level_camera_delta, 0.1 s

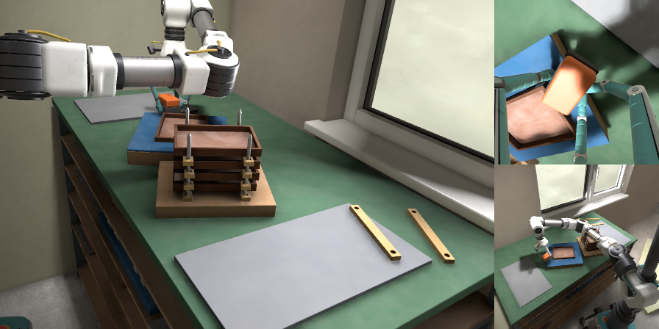R -190 431 1232, 2 99 -14, 81 7 59, 35, tips 0 -44 198, 6 13 194, -3 13 193. Base. Camera 1290, 4 44 90, 100 -8 0

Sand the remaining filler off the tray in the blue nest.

R514500536505512504485t499536492i491480493m508475492 B500500500
